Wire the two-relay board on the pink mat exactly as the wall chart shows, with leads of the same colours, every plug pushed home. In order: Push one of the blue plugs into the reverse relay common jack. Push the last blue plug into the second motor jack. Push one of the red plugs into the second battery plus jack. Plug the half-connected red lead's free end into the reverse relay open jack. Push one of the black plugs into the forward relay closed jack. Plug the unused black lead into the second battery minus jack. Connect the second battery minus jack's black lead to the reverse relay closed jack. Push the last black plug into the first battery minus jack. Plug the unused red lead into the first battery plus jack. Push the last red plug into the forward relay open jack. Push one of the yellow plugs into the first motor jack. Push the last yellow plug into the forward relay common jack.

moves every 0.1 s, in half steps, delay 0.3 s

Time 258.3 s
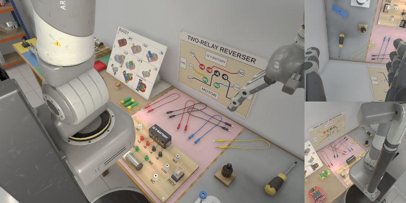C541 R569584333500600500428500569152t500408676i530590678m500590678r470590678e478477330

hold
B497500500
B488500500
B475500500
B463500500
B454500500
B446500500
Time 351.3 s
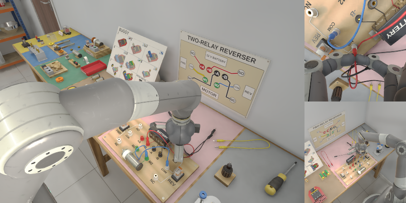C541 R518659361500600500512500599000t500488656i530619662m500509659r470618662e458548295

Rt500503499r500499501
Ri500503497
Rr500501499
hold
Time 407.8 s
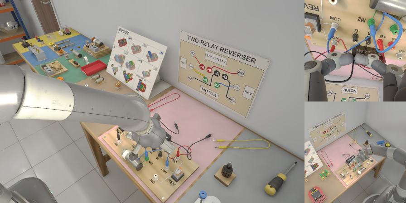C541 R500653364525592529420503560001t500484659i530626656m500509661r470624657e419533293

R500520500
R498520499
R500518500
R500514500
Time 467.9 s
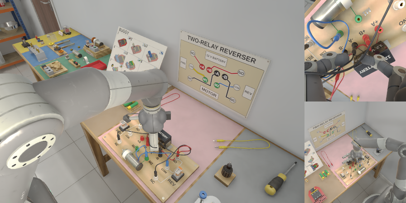C541 R495656372500600500495500600021t500476657i530624657m500520660r470625657e452544294

R486478512t500501499
R486478519t500502499
R488480526
R492486533
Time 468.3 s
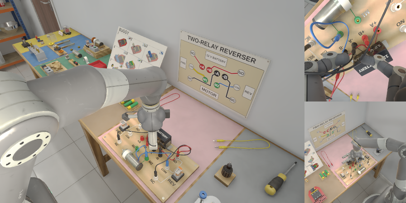C541 R493653373500600500495500600020t500476658i530624657m500520660r470625657e449543294

R496490539t500501500
R496490541
R497488537
R498486533
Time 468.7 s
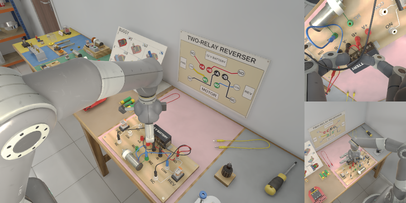C541 R491649380500600500495500600019t500478657i530624657m500520660r470625657e450544298

R502478526
R503470516
R501464509
R502464507
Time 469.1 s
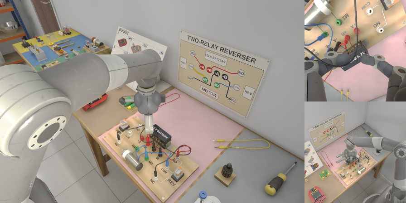C541 R490646387500600500495500600018t500478658i530624657m500520660r470625657e452545302

R503472505
R502484501
R502492501
hold
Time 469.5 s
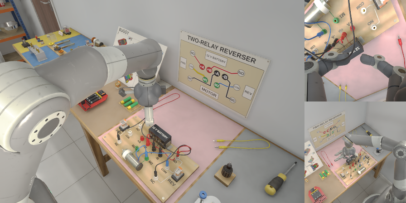C541 R491638389500600500495500600018t500478658i530624657m500520660r470625657e451544303

R500500500
hold
R499500502500498500500t500496500m500504500
R500502515502488501500e515508500
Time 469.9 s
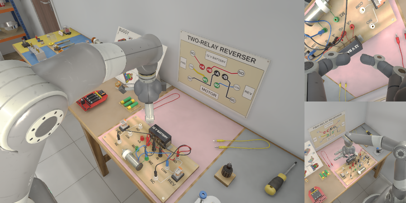C541 R491637389500600500495500600018t500478658i530624657m500520660r470625657e451544303

R501504536506474500500e527518506
R502506568511452504500e546534521
R501506597515432505500e563552539
R503510612517422507500e572568556
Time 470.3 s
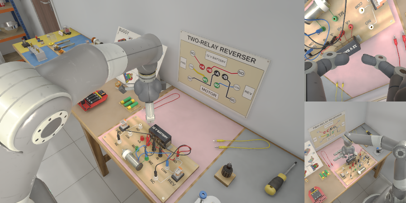C541 R491638393500600502485498599025t500475658i530624657m500524660r470625657e454546303

R504516613516422509500e568578572
R504534600512436508500e554578574
R501554582510450507500
R500568565506464506500
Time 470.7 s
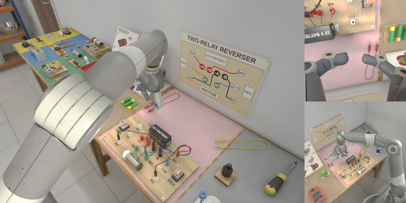C541 R492640416490599510435485575026t500474658i530624657m500524660r470625657e468561316

R503574551505476504500
R501560536504486501500
R502538521504492501500
R501516509
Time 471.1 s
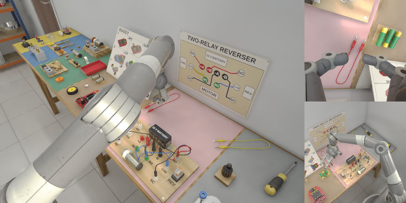C541 R492654432481598510417478552026t500474658i530624657m500524660r470625657e475576331

hold
R500500500501500498500
hold
hold
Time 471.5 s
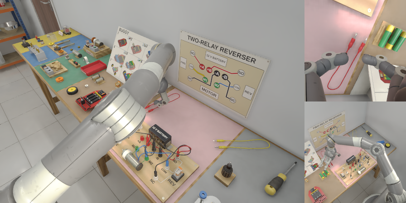C541 R492659435480597511415477548026t500474658i530624657m500524660r470625657e476580333

R500510500
R500522500
R500540500
R500550500
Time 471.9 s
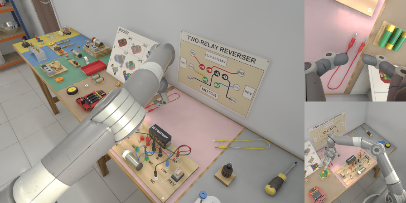C541 R492660435481598511415478548026t500474658i530624657m500524660r470625657e477580333

R500548500
R500538500e513522498
R501524498e511516497
R501514498
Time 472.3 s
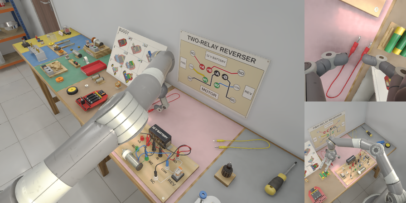C541 R492670435481597511415478548026t500474658i530624657m500524660r470625657e478584334

R502506501
Rt500499501
hold
Rt500498502
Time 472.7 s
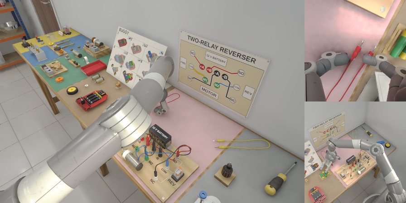C541 R492673435481598511415478548025t500475657i530624657m500524660r470625657e480586334

Rt500504502m500496500
Rt500505501m500495500
Rm500495500
Rt500504500m500495500
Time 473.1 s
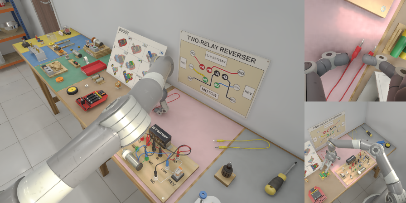C541 R492673435482598511415479548024t500475658i530624657m500523660r470625657e480586334

Rm500495500
Rt500504500m500495500
Rt500504500m500495500
Rt500504500m500499500
